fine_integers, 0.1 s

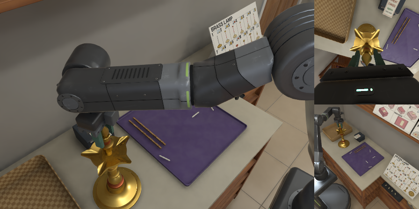R 608 272 315, 0 0 -100, 30 -95 0, 41. Base. Camera 265 489 835, 43 -54 -72, -78 -63 1
60787,27217,31480,31010,4797,-10,4098,0,0,0

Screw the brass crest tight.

60779,27204,31474,31018,4755,-12,98,1,2,0
